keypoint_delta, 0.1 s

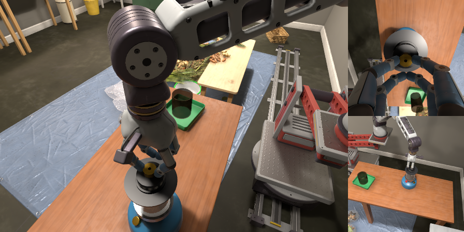R -40 363 241, 0 100 1, -94 -1 34, 21, tips 18 -18 147, 18 18 146, -18 6 142, -18 -6 143. Camera 1337, 1 69 72, 100 -1 0

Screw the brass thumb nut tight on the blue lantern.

R508501497477500492521500505t500515494i500481493m500494497r500507497
